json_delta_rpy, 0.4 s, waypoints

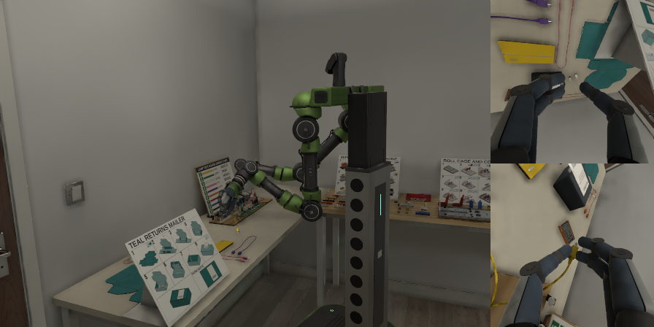R 587 283 936, 18 81 -56, 34 48 81, 5, tips 0 -9 145, 12 17 147, -12 10 145. L 341 526 979, 24 41 -88, -36 88 31, 21, tips 0 20 145, 12 -19 146, -12 -18 147. Base. Camera -878 1741 1500, 65 -74 -17, -75 -66 -4

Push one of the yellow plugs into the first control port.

{"right": {"position": {"x": -1.3, "y": -1.1, "z": 1.0}, "rotation": {"roll": 0.0, "pitch": -0.1, "yaw": 0.0}, "grip": 0.00, "thumb": {"thumb_x": 0.0, "thumb_y": 11.5, "thumb_z": -5.6}, "index": {"index_x": 0.0, "index_y": -0.4, "index_z": -0.1}, "middle": {"middle_x": 0.0, "middle_y": -20.5, "middle_z": -10.1}}, "left": {"position": {"x": -1.2, "y": -1.2, "z": 1.0}, "rotation": {"roll": 0.0, "pitch": -0.1, "yaw": 0.0}, "thumb": {"thumb_x": 0.0, "thumb_y": 0.0, "thumb_z": 0.2}, "index": {"index_x": 0.0, "index_y": -0.1, "index_z": 0.0}, "middle": {"middle_x": 0.0, "middle_y": 0.6, "middle_z": -0.4}}, "base": {"forward": -0.1, "left": -1.4, "turn_left": 0.1}}
